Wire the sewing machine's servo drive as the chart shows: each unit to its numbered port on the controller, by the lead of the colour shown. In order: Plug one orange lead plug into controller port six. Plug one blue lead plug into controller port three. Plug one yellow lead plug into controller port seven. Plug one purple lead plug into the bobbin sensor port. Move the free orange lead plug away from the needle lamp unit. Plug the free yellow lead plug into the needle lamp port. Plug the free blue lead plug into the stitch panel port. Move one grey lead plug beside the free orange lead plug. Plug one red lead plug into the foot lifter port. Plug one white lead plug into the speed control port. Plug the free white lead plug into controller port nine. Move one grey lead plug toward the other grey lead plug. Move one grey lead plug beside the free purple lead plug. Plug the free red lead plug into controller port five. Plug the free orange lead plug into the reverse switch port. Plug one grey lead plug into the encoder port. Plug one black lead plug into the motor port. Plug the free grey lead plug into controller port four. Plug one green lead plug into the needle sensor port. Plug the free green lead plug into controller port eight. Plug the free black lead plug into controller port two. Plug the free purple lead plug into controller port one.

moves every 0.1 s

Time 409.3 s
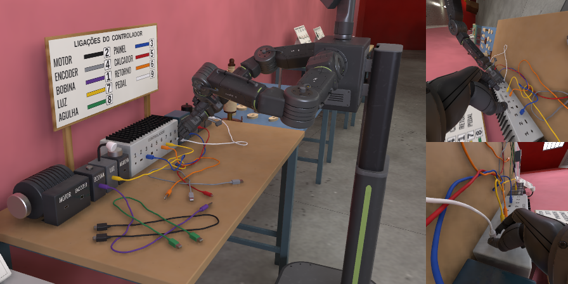C519 R466648691438576520467498406001t516530604i513550606m506537553r492536547l482535543e555572731 L484600610449582526454500411018t512482604i513440606m506463562r492466555l482467550e556573542

R489500507t500532482i507468481
R491500506
Rt500532483
Rt499532483
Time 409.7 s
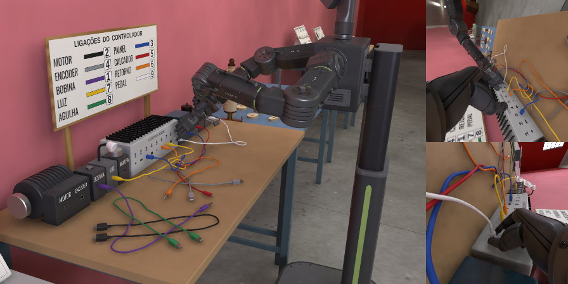C519 R464648692438576520467498406001t515530604i513550606m506537553r492536547l482535543e554572729 L484600610449582526454500411018t512482604i513440606m506463562r492466555l482467550e556572542

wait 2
R500500502
R503500501
hold
R503499501
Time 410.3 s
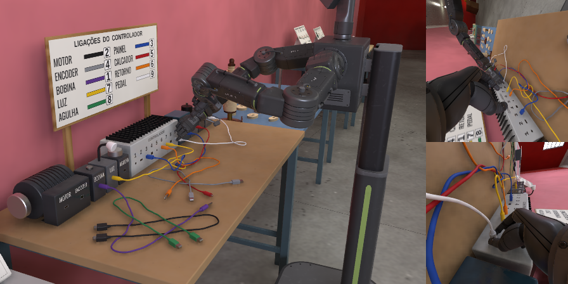C519 R464648692438576521467498406001t514530604i513550606m506537553r492536547l482535543e554572730 L484600610449582526454500411018t512482604i513440606m506463562r492466555l482467550e556573542

R502499501
hold
Rt499525489i505473487m500501499
Rt497517493i504481492r500501499l500501499
Rt497516494i503483493
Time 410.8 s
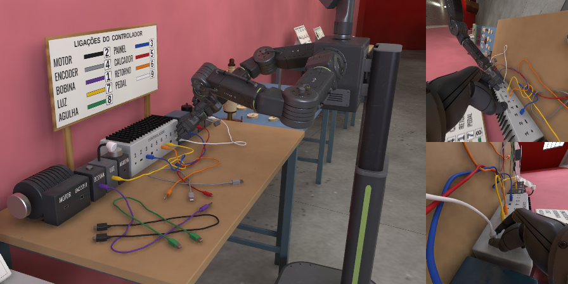C519 R465648692438576521466498406002t513530604i513550606m506538552r492537546l481536542e555572730 L484600610449582526454500411018t512482604i513440606m506463562r492466555l482467550e556573542

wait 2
Rt499508497i502491497
Rt501500500i500499500
Rt500499500i500501500
Rt500498500i500501500
Rt499498500i499502500
Rt499497500i499502500
Rt499492500i499507499m500500503r500499501l500499501
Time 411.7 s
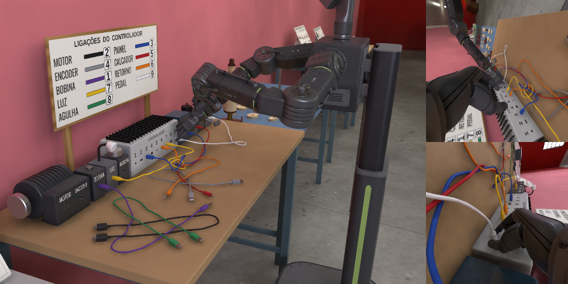C519 R465648692438576521466498406008t513526605i512554606m506538552r492537546l481536542e555572730 L484600610449582526454500411018t512482604i513440606m506463562r492466555l482467550e556573542

Rt500492500i500507499m500499504r500498505l501498504
Rm500499505r500498507l501498506
Ri500502500m500499506r500500504l500499503
Rt500499500m499499506r500500502l500500501
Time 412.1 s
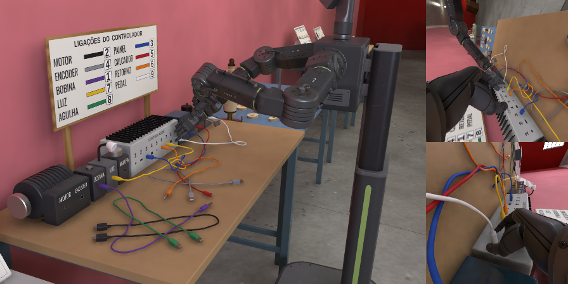C519 R465648692438576521466498406017t513519605i512561605m506537559r492535552l482534547e555572730 L484600610449582526454500411018t512482604i513440606m506463562r492466555l482467550e556573542

Rr500500502l500500501
R503497500
R504493499m500500501
R508487498r500500501l500500501
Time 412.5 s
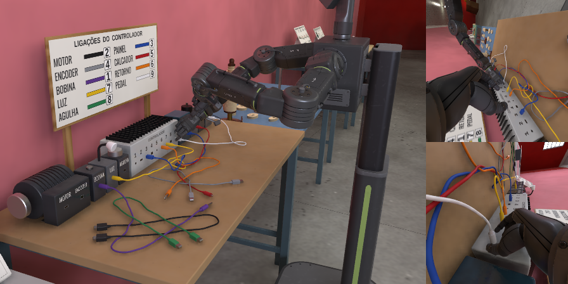C519 R465647692438575521466498406017t513519605i512561605m505536562r492535554l482534548e555571731 L484600610449582526454500411018t512482604i513440606m506463562r492466555l482467550e556573542

R514480495l500500501
R522473492r500499501l500500501
R532467487
R539464485
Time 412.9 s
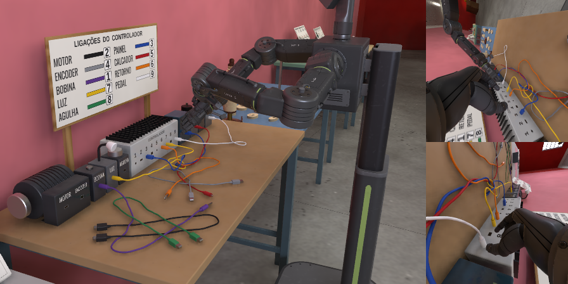C519 R472638689438575521466498406017t513519605i512561605m505536562r492534555l482533549e556563736 L484600610449582526454500411018t512482604i513440606m506463562r492466555l482467550e556573542

R543464484500501499500r500500501l501499501
R538469485499504498500
R530478487499509497500e504478504
R520487490498513496500e501489499
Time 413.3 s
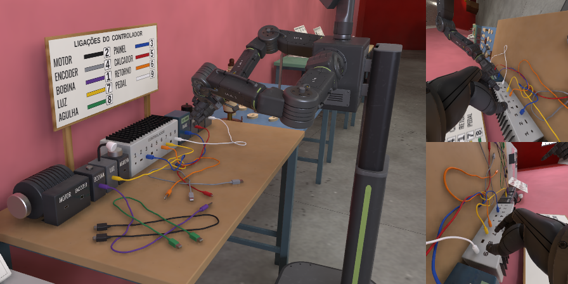C519 R484629684440576524461498408017t513519605i512561605m505536562r492534556l482533550e558551741 L484600610449582526454500411018t512482604i513440606m506463562r492466555l482467550e556573542

R512494492498516495500e498501496
R508497495497516495500e498505497
R506499497498515495500e497506495
R505499498498510497500e498505497
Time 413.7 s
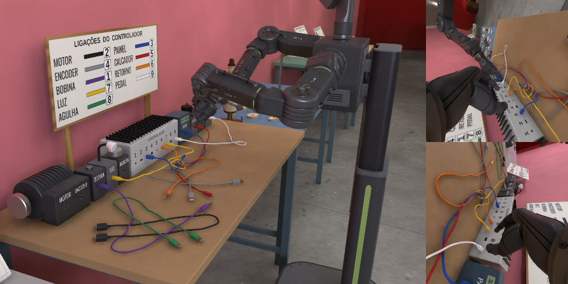C519 R486628683449580532445498417017t513519605i512561605m505536562r492534556l482533550e558552740 L484600610449582526454500411018t512482604i513440606m506463562r492466555l482467550e556573542

R503499499499506498500e499506499
hold
hold
hold
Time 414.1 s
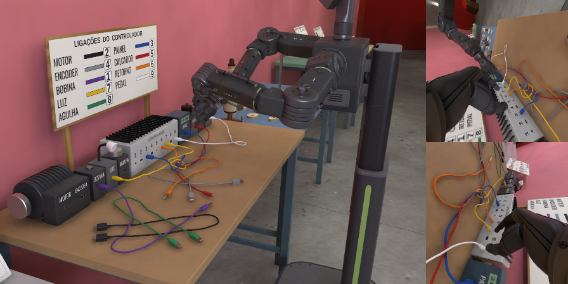C519 R486628682452581533442498419017t513519605i512561605m505536562r492534556l482533550e558553740 L484600610449582526454500411018t512482604i513440606m506463562r492466555l482467550e556573542

hold
hold
B500506505
B500516513
R501500498 B499527522
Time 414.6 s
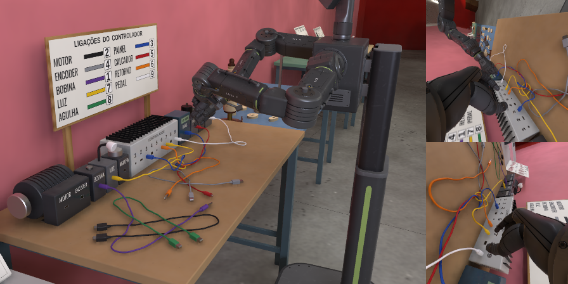C519 R485628676451581531444498417017t513519605i512561605m505536562r492534556l482533550e555553736 L484599604448582524456499410018t512482604i513440606m506463562r492466555l482467550e557573538

B498536530
B498545537
B498552542
B497555545
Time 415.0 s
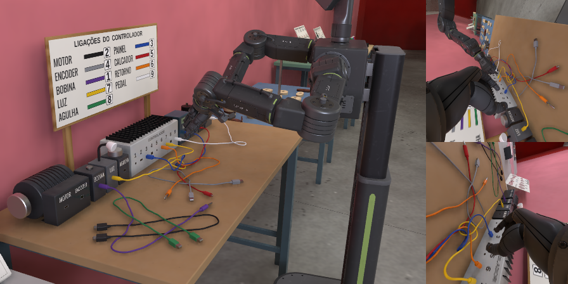C519 R476628640448581526454498411017t513519605i512561605m505536562r492534556l482533550e541554712 L483600569446582519467500406018t512482604i513440606m506463562r492466555l482467550e563573514

B497557547
B497556547
B497553544
B497547539
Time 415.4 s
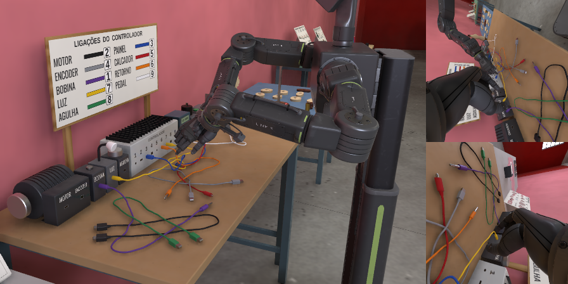C519 R472628603445581519465498406017t513519605i512561605m505536562r492534556l482533550e526553677 L488600532444582512478500402018t512482604i513440606m506463562r492466555l482467550e575573485

B498540533
B499531525
B500520517
B500509508
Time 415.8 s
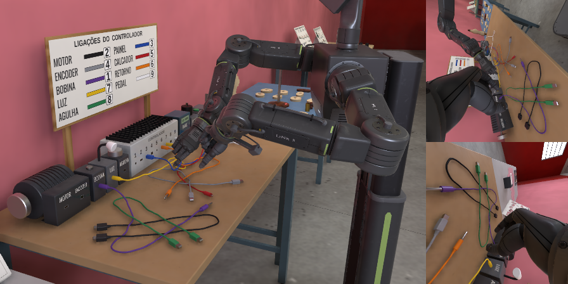C519 R472628577443581515473499404017t513519605i512561605m505536562r492534556l482533550e520553657 L494600508443582508486500401018t512482604i513440606m506463562r492466555l482467550e584573469

hold
hold
hold
hold
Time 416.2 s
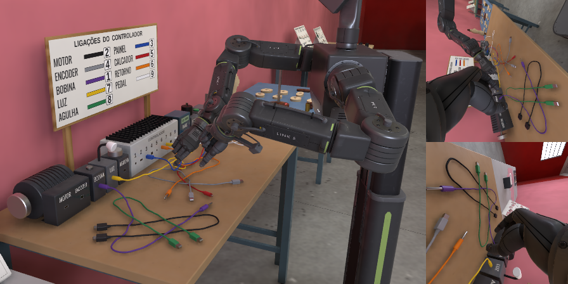C519 R472628578443581514472498404017t513519605i512561605m505536562r492534556l482533550e520554656 L494600509443582507486500401018t512482604i513440606m506463562r492466555l482467550e585573468

hold
hold
hold
hold
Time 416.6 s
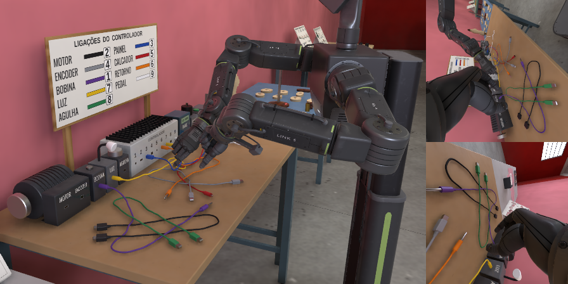C519 R472628578443581515473498404017t513519605i512561605m505536562r492534556l482533550e520554656 L494600509443582508486500401018t512482604i513440606m506463562r492466555l482467550e585573468

R502500501499503499500
R503501499499507498500e499509497
R504503498499512496500e499514497
R504504499498517495500
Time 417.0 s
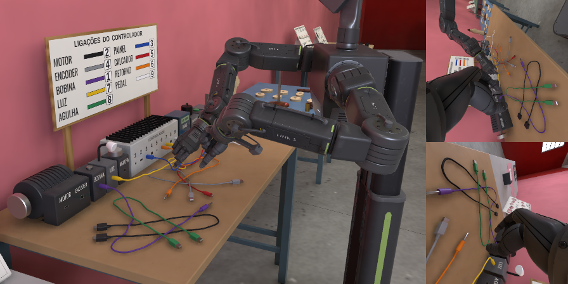C519 R473629577447583519464498407017t513519605i512561605m505536562r492534556l482533550e520556656 L494600509443582508486500401018t512482604i513440606m506463562r492466555l482467550e585573468

R504504499497519494500
R505505499496521494500
R505505499496521495500
R505505499496521495500
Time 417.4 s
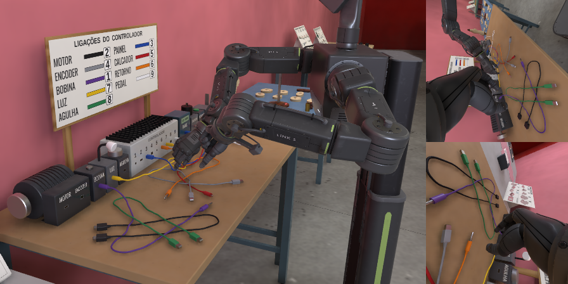C519 R475631577458587526443498418017t513519605i512561605m505536562r492534556l482533550e520560653 L494600509443582508486500401018t512482604i513440606m506463562r492466555l482467550e585573468

R505505499496521495500
R505505499495521495500
R505505499495521495500
R505505500495521496500e500510485
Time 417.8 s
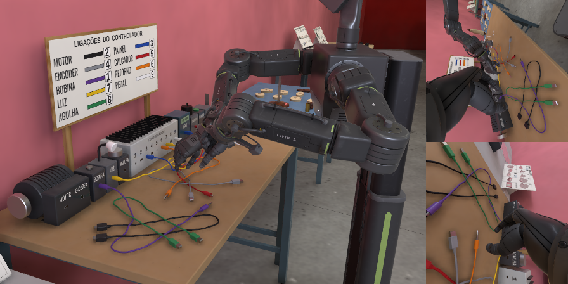C519 R476633577471591530425498434017t513519605i512561605m505536562r492534556l482533550e520564649 L494600509443582508486500401018t512482604i513440606m506463562r492466555l482467550e585573468

R505506500494521496500e501508487
R506507499494521497500e501511485
R507511499494521497500e503521489
R510517498494521497500e504530488
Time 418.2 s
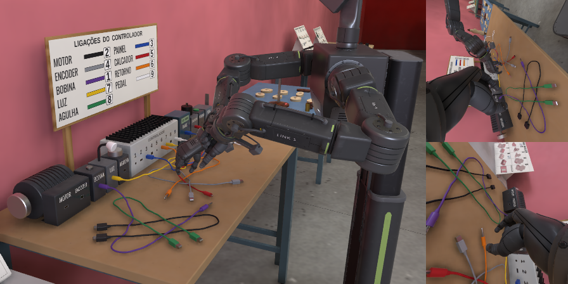C519 R478636576482594529411497454017t513519605i512561605m505536562r492534556l482533550e520568645 L494600509443582508486500401018t512482604i513440606m506463562r492466555l482467550e585573468

R512523498494521497500e507538491
R513525498493520498500e508539490
R512522499495517499500e509535492
R510517499496512500500e508528494
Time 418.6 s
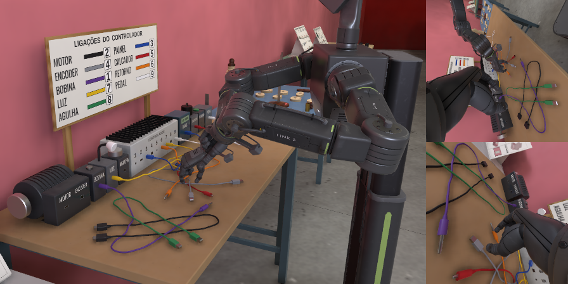C519 R482644575491596526403498474017t513519605i512561605m505536562r492534556l482533550e522580642 L494600509443582508486500401018t512482604i513440606m506463562r492466555l482467550e585573468

R506511500498508500500e507521496
hold
R502502501499502500500
hold
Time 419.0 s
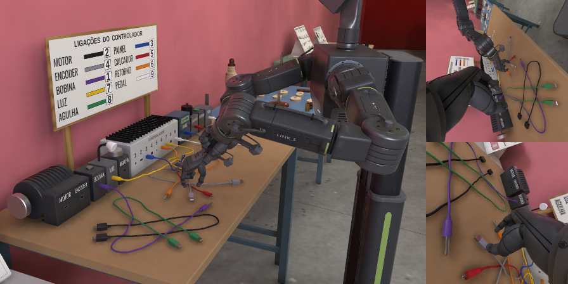C519 R483646575492597525402497480017t513519605i512561605m505536562r492534556l482533550e524585642 L494600509443582508486500401018t512482604i513440606m506463562r492466555l482467550e585573468

R502500501
hold
hold
R501506503500501500500
R500513505500502500500e505513499
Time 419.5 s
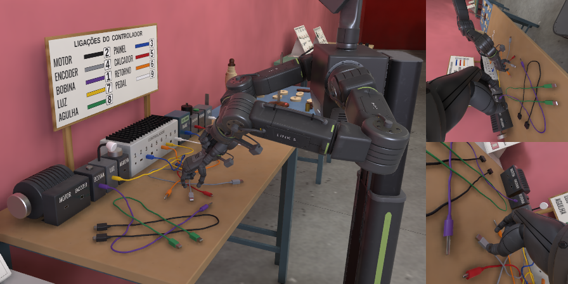C519 R483647575492597525402497480017t513519605i512561605m505536562r492534556l482533550e524585642 L494600509443582508486500401018t512482604i513440606m506463562r492466555l482467550e585573468

R500520507500503500500e508521499
R499523509500504500500e511526500
R500523509500504500500e512527500
R500520508
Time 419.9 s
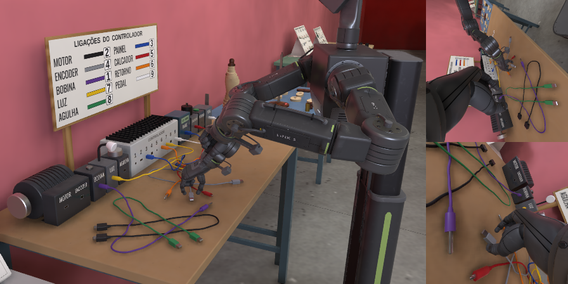C519 R483655577494597525401498484017t513519605i512561605m505536562r492534556l482533550e527593642 L494600509443582508486500401018t512482604i513440606m506463562r492466555l482467550e585573468

R501514506500502501500
R500508504
hold
hold
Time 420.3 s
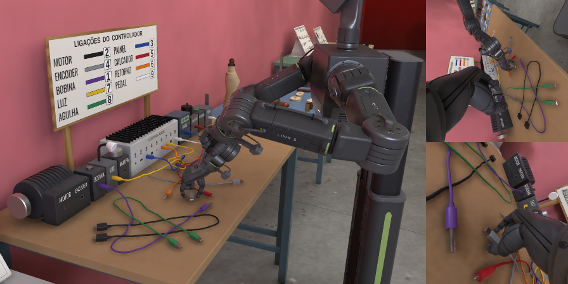C519 R483657578494597525401497486017t512519605i512561605m505536562r492534556l482533550e529596642 L494600509443582508486500401018t512482604i513440606m506463562r492466555l482467550e585573468

hold
hold
Rt500505500i500495500
hold
Rt500506500i500494500
